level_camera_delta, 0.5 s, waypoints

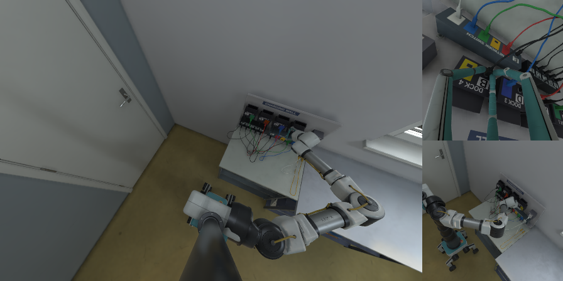R 592 959 503, 14 81 57, -94 -8 34, 13, tips 0 -25 199, 6 4 199, -5 3 200. Base. Camera 1939, -1 91 42, 100 1 0

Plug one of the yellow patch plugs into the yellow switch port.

R526469400494498495500t500500501i499500500m500499499 B500500500
